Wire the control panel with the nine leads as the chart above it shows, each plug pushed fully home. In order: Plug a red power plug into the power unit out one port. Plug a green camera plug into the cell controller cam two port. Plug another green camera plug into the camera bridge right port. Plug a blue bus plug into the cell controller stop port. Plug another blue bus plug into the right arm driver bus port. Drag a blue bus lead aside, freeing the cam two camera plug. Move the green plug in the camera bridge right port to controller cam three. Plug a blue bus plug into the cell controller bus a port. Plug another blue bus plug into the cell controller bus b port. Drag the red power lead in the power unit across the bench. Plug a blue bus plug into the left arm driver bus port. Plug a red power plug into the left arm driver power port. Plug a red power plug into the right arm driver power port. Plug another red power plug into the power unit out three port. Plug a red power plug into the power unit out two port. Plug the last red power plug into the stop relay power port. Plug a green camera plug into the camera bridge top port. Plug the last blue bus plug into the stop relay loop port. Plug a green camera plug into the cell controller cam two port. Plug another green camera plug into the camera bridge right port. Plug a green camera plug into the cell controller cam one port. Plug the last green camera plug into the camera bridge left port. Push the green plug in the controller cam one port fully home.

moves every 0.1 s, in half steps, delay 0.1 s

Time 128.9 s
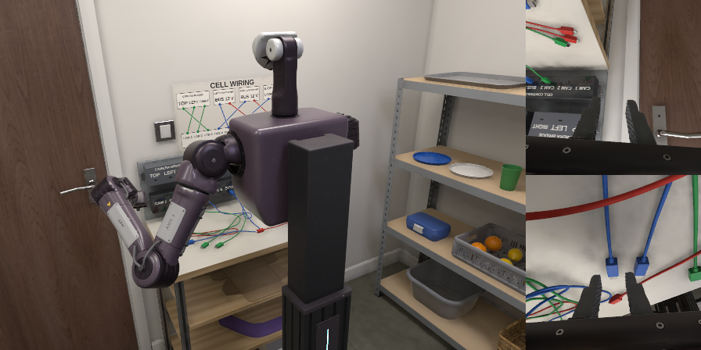C521 R505692622485584448596500471029e551591602 L382648548478564573404500472031e434638443

R499526486
R501520489
R501512494
R502506497
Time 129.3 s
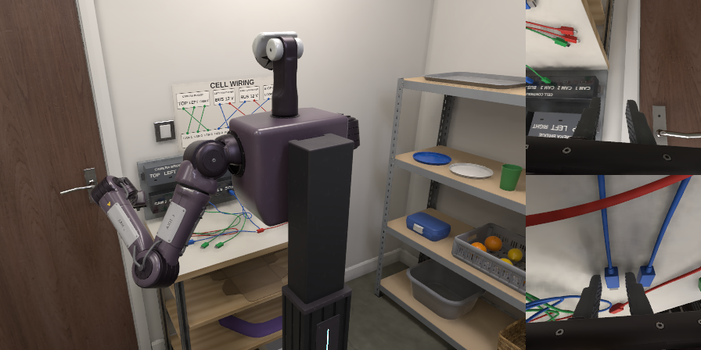C521 R504696620483584449595501470029e552594602 L382648548478564573404500472031e434638443

hold
hold
R501498498500500500471
hold
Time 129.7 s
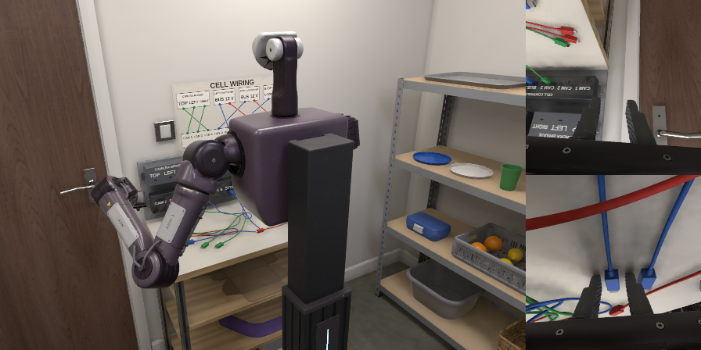C521 R504697620483584449595501470029e552594602 L382648548478564573404500472031e434638443

R502498497
hold
hold
hold
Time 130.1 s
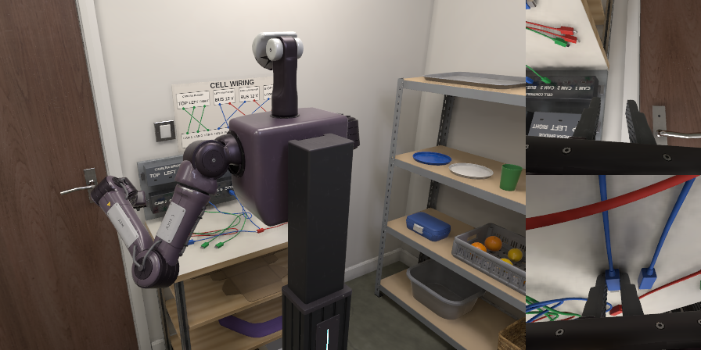C521 R504697619484584449595501470015e552594602 L382648548478564573404500472031e434638443

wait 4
R502498497
hold
hold
R503482499
R503466502
R503452504500502500500
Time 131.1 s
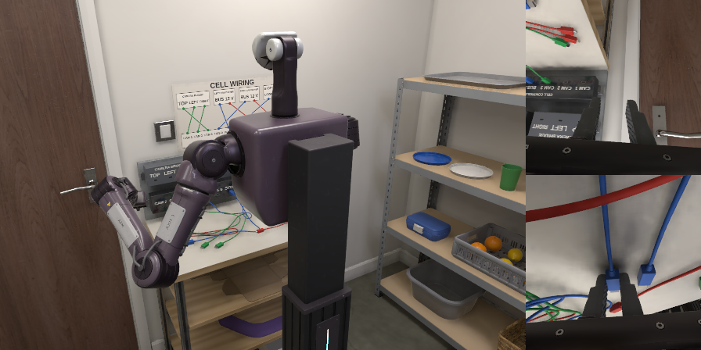C521 R504693620483584449595501470015e553592602 L382648549478564573404500472031e434638443

R502444501500506500500
R497444501500514500500
R493452496498520499500
R488460493498528499500
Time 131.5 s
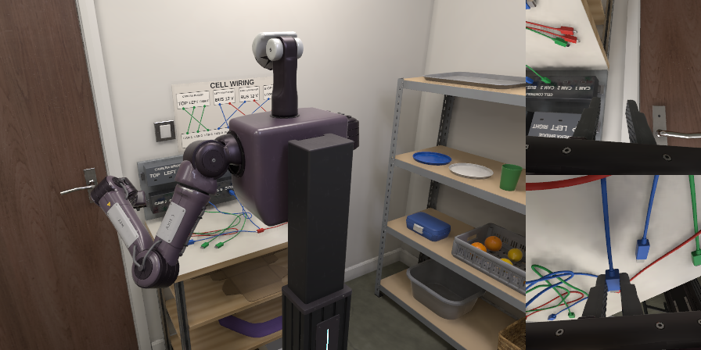C521 R503682620479584451592500461015e562586604 L382648548478564573404500472031e434638443

R482466492500534500500
R480470491502538501500
R480470491499538502500
R480470491499538502500
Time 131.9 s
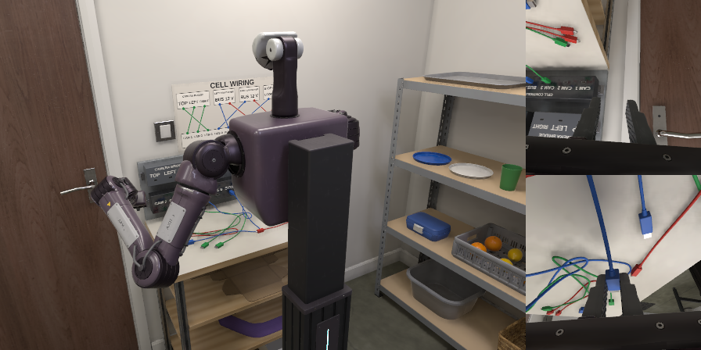C521 R499675619466584458578500437015e576586603 L382648548478564573404500472031e434638443

R480474491500538500500
R478478495500536500500
R477482496500536500500
R476488498500538500500
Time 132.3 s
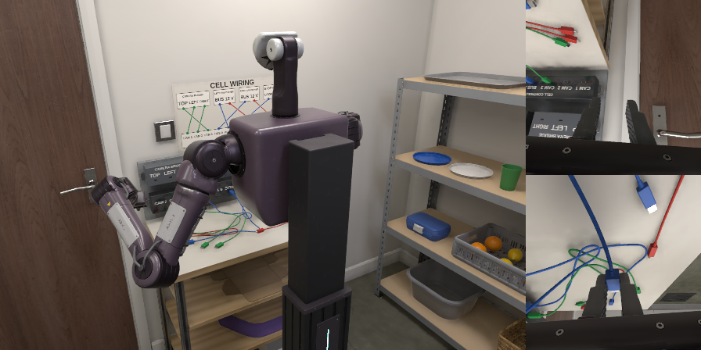C521 R494670618456585469557500418015e584588600 L382648548478564573404500472031e434638443

R475494500502538501500
R475494500501538503500e515506494
R475494500499538502500
R475494500500536500500
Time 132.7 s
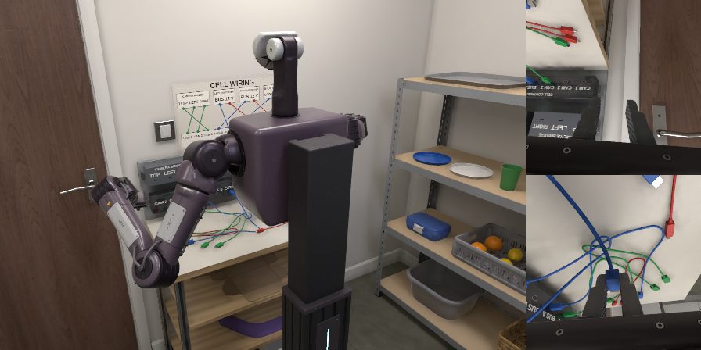C521 R488669618449584483531500405015e589590599 L382648549478564573404500472031e434638443

R475496500500536500500
R474494502500538500500
R475494500500538500500
R475494500502538501500
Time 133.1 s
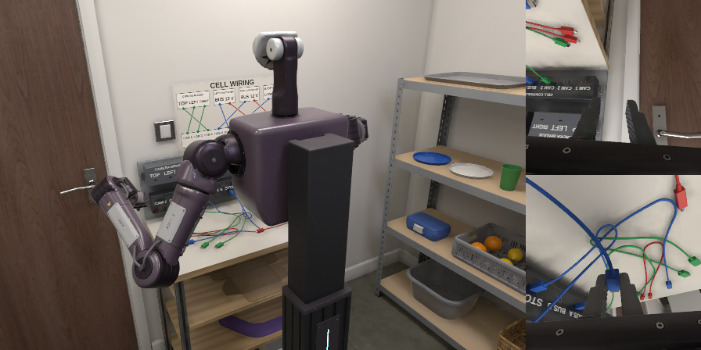C521 R482668619447585498503500400015e589592598 L382648549478564573404500472031e434638443

R475496500502538501500
R475496500500536500500
R474494502500536500500
R474496502500538500500e467506509
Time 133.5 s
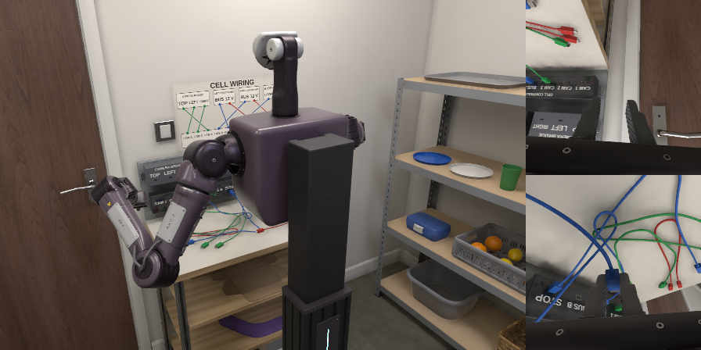C521 R476668619448584514475500403015e585595599 L382648548478564573404500472031e434638443

R475498500500538500500
R474502502500538500500
R474506506500538500500
R473512508500536500500
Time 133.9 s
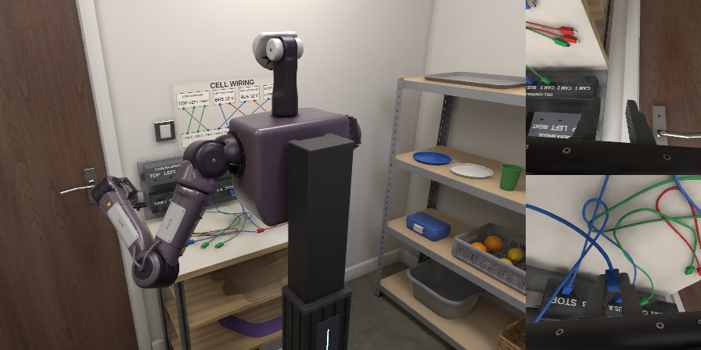C521 R470668620454585528448500415015e576598600 L382648548478564573404500471031e434638443

R472518510500536500500
R471520511501538498500
R471518511500538500500
R471518511500536500500
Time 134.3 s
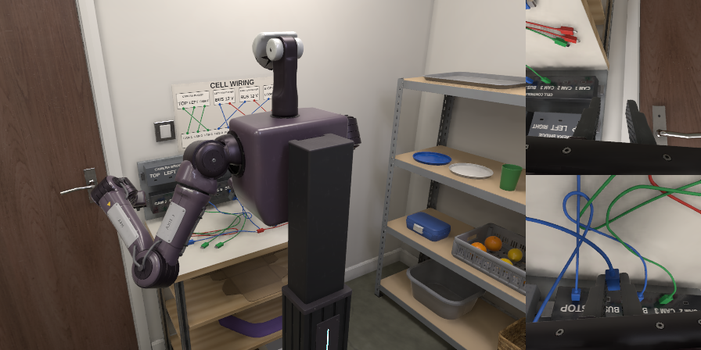C521 R463673622464585539426500433015e563603600 L382648548478564573404500471031e434638443

R472520514500534500500e431514492
R471516523502528501500e437510490
R472514530502520501500e444506490
R474514538500510500500e454500493
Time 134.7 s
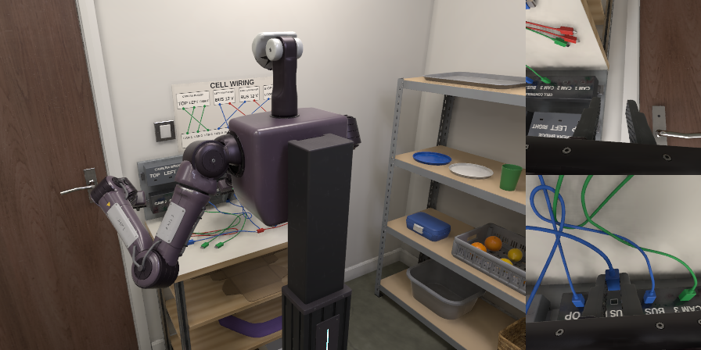C521 R456677627474585546413500450015e550605598 L382648548478564573404500471031e434638443

R476510544500504500500e460496494
R482508540e469496494
R486504529
R494500515
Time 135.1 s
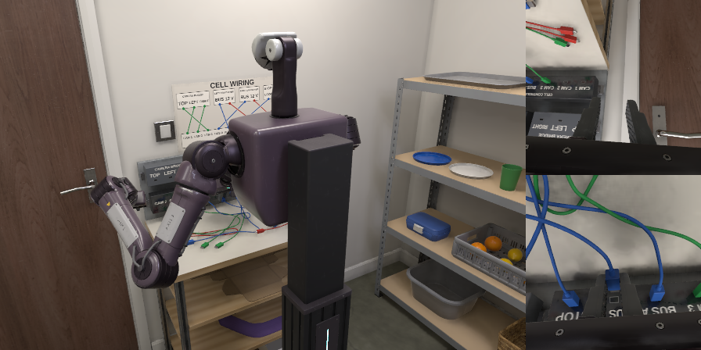C521 R451680636475585546412500452015e543604596 L382648549478564573404500472031e434638443

hold
hold
hold
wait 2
R499498511500502500500
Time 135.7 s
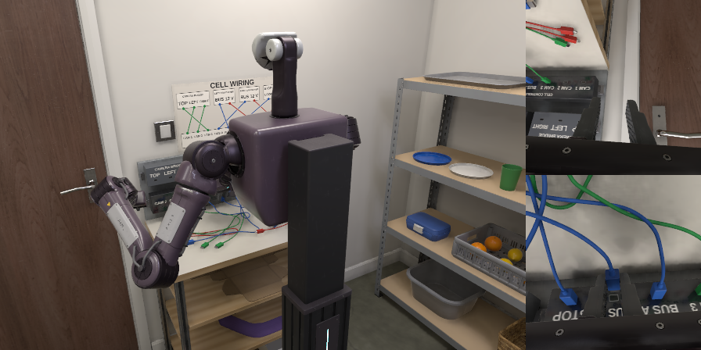C521 R450680636475585547413500452015e543604596 L382648548478564573404500472031e434638443

R495498522
R492498523
R493498521499502502500
R496498516
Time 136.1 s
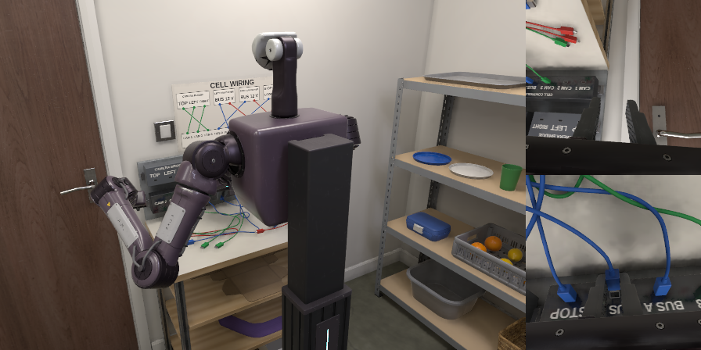C521 R449680641475585547412500452015e540604596 L382648548478564573404500471031e434638443

R499498511
R497498510
R494498510
R495498513
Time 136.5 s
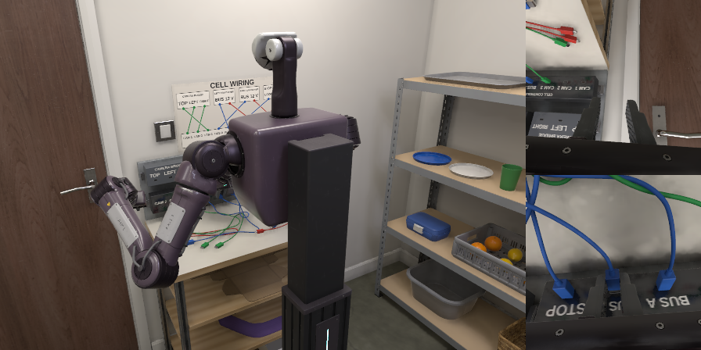C521 R447680644475585546412500453015e538603595 L382648548478564573404500472031e434638443

R493498517
R493498517
R492498518
hold
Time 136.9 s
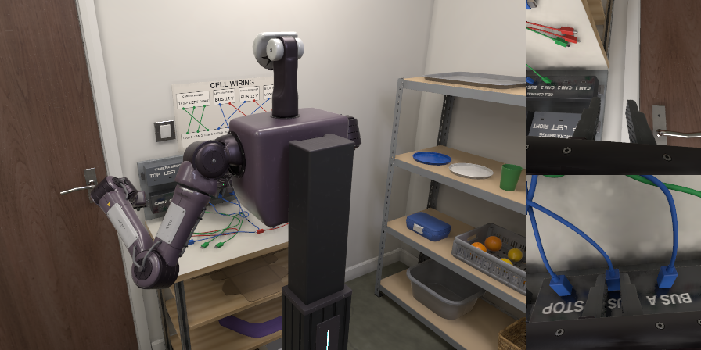C521 R446680645476586546412500453015e535603594 L382648548478564574404500472031e434638443

hold
hold
hold
R501498503
R505498496
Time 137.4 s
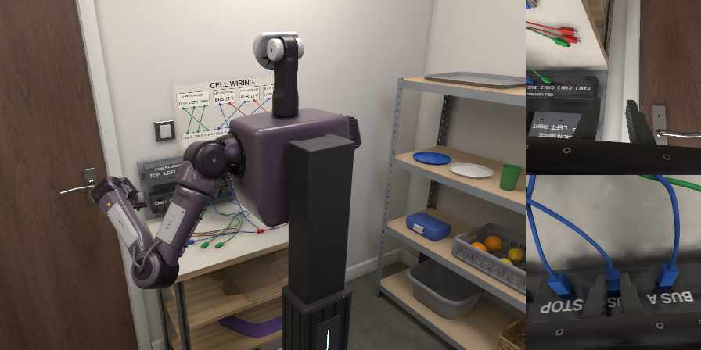C521 R446680646476585546412500453015e535603594 L382648548478564573404500472031e433638443

R506498494
hold
hold
R505498496500500500514
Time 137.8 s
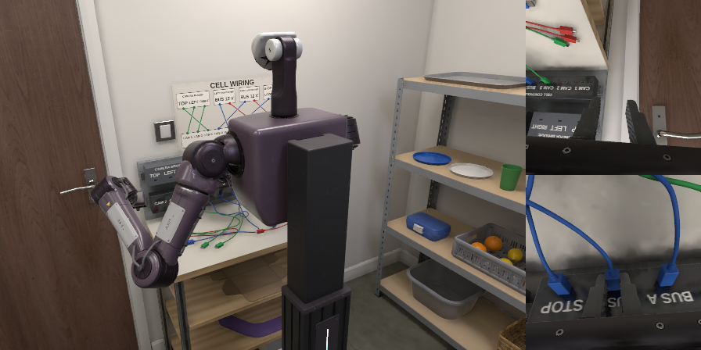C521 R446680646475585547412500453015e537603595 L382648549478564573404500471031e434638443

hold
hold
hold
hold
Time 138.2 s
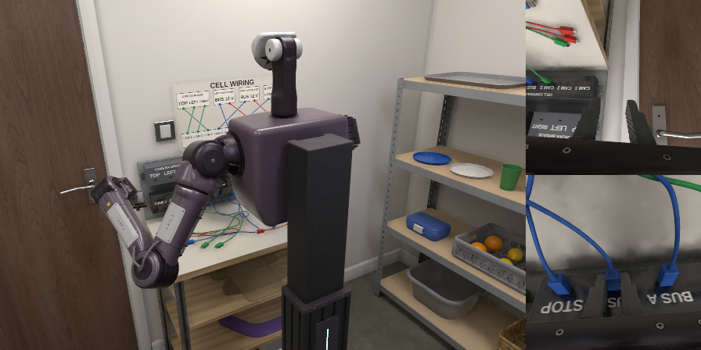C521 R446680645475585547412500453028e537603595 L382648548478564573404500472031e434638443

hold
R504496497
R507488488
R515478474e516492509
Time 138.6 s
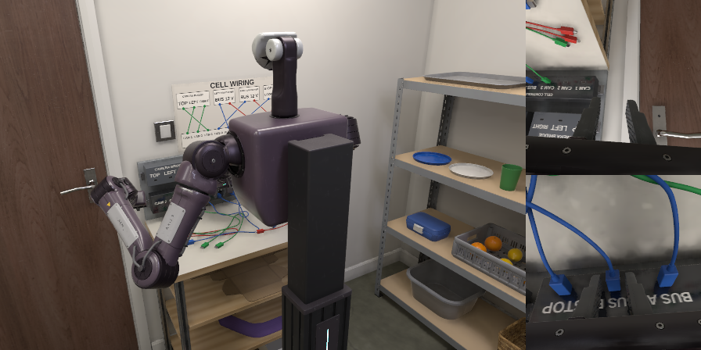C521 R447679645475585547412500453029e538603595 L382648548478564573404500472031e434638443

R526472457
R535468442
R542470429
R548472422498498499484e542504507
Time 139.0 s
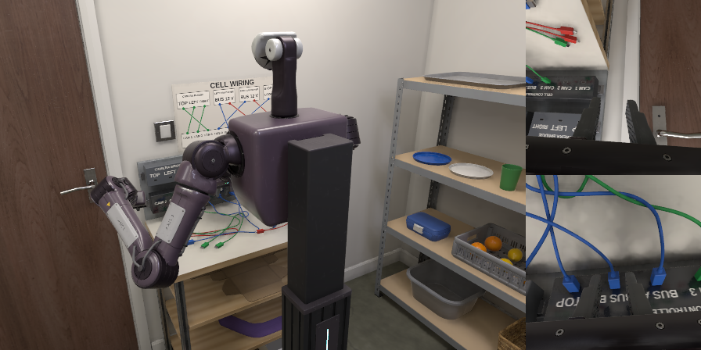C521 R452673634475585547412500453029e547603598 L382648548478564573404500472031e434638443

R557474426498496499500
R569474438497492498500
R584474453495488497500
R591472468496486495500
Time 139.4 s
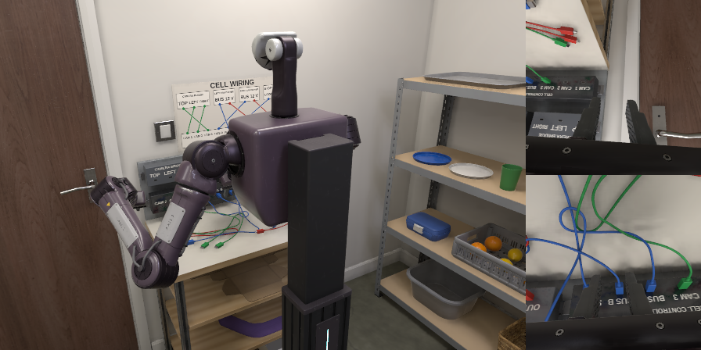C521 R465667620473586544414500449023e562603600 L382648548479564573404501472031e434638443

R598474481494484494500
R598480493490482494500e597476494
R595492509489482491500e593472490
R591504525489482491500e582474484
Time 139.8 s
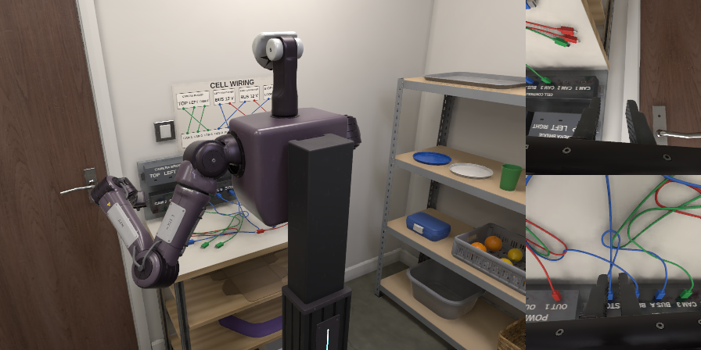C521 R486663617472589536421500438013e582599599 L382648548479564573404500472031e434638443

R587516541488484489500
R581524552486486488500
R569532552486486488500
R556536547490488490500
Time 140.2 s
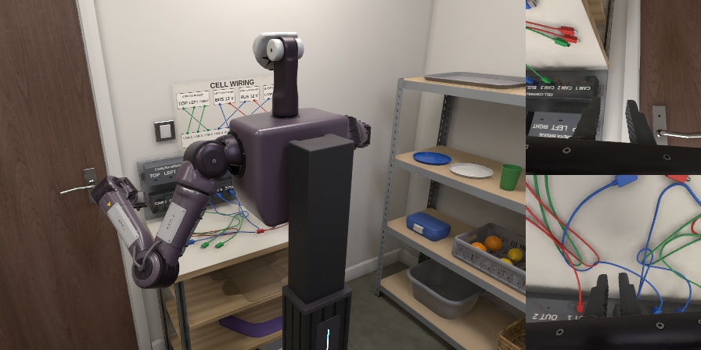C521 R504667627476594525429500429013e594595595 L382648548478564573404500472031e434638443

R538540542491492491500
R525544537493492492500
R515546531493492492500
R512544527495494493500
